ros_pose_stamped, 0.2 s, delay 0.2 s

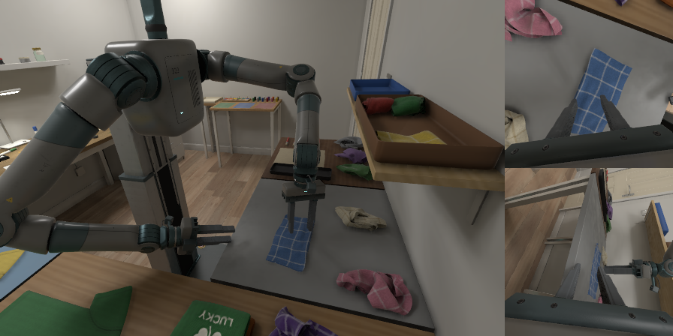R 308 -193 795, 77 57 -30, 35 2 94, 41. L 543 -123 811, -2 -9 -100, -90 -44 6, 56. Camera 591 -768 1377, -27 85 -46, 96 28 -5
right_pose: {position: {x: 0.3085, y: -0.1926, z: 0.7955}, orientation: {x: 0.428, y: 0.682, z: 0.552, w: 0.216}}
right_gripper: {position: 0.0410}
left_pose: {position: {x: 0.5431, y: -0.1233, z: 0.8114}, orientation: {x: 0.848, y: -0.528, z: 0.016, w: 0.046}}
left_gripper: {position: 0.0560}

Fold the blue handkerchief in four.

right_pose: {position: {x: 0.2595, y: -0.1782, z: 0.7661}, orientation: {x: 0.472, y: 0.642, z: 0.500, w: 0.339}}
right_gripper: {position: 0.0474}
left_pose: {position: {x: 0.5329, y: -0.1623, z: 0.8062}, orientation: {x: 0.761, y: -0.648, z: 0.004, w: 0.020}}
left_gripper: {position: 0.0640}
